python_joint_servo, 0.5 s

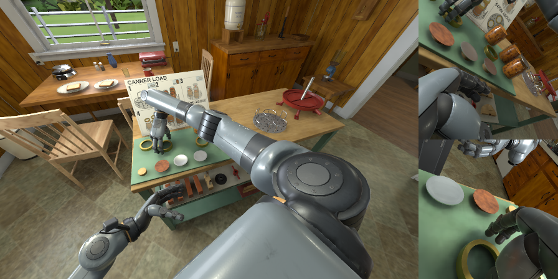R joints 68 24 -42 36 93 -102 -108, 634 -154 33, 0 0 -100, -63 78 0, 86, tips 17 -5 124, 28 98 125, 6 98 125, -13 40 67. L joints 8 50 -53 117 -71 24 -158, 314 -75 85, -46 -88 -11, -86 41 31, 96, tips 17 11 122, 29 -104 124, 6 -104 125, -18 -104 121. Torso joints 608. Base. Head -37 46. Camera 114 -48 564, 55 -42 -72, -60 -80 0
right.servo_j([1.185, 0.415, -0.738, 0.623, 1.615, -1.777, -1.878])
right.gripper.move(0.086)
right.move_thumb(0.017, -0.005, 0.124)
right.move_index(0.028, 0.098, 0.125)
right.move_middle(0.006, 0.098, 0.125)
right.move_ring(-0.013, 0.040, 0.067)
left.servo_j([0.133, 0.878, -0.919, 2.048, -1.247, 0.422, -2.762])
left.gripper.move(0.096)
left.move_thumb(0.017, 0.011, 0.122)
left.move_index(0.029, -0.104, 0.124)
left.move_middle(0.006, -0.104, 0.125)
left.move_ring(-0.018, -0.104, 0.121)
torso.move(0.608)
base.move(0.000, 0.000, 0.000)
head.move(-0.645, 0.804)

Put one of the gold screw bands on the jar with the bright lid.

right.servo_j([1.205, 0.379, -0.745, 0.541, 1.603, -1.765, -1.923])
right.move_index(0.029, 0.098, 0.125)
